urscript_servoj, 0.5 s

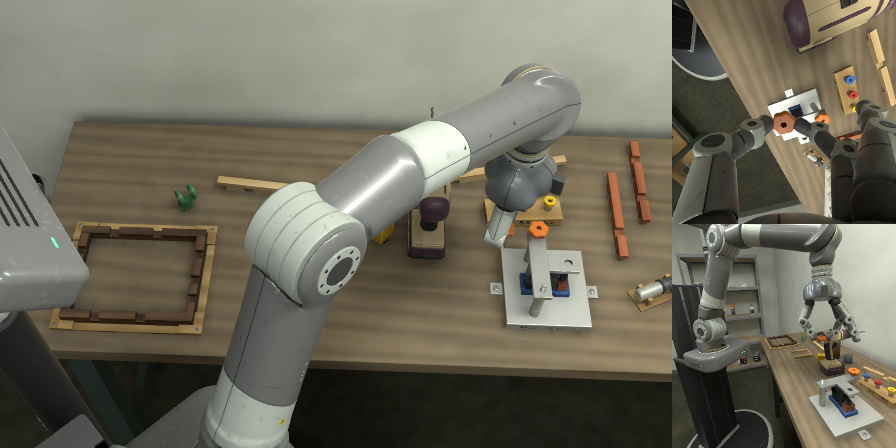R joints -14 19 -14 87 -21 88 -47, 614 31 222, 1 0 -100, 93 36 1, 26, tips 0 -26 175, 30 100 174, 0 23 177, -30 97 176. Torso joints 688. Base. Camera -69 -349 1282, 38 43 -82, 74 -67 -1
servoj([-0.2408, 0.3368, -0.2398, 1.5179, -0.3601, 1.5277, -0.8274])
rq_move(212)
set_thumb([0.000, -0.026, 0.175])
set_index([0.030, 0.100, 0.174])
set_middle([0.000, 0.023, 0.177])
set_ring([-0.030, 0.097, 0.176])
set_torso([0.688])
set_base([0.000, 0.000, 0.0000])

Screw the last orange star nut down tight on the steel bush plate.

servoj([-0.1524, 0.4491, -0.3178, 1.5428, -0.2389, 1.3637, -0.5872])
rq_move(236)
set_thumb([0.000, -0.004, 0.166])
set_middle([0.000, -0.009, 0.163])
set_base([0.000, 0.000, -0.0001])
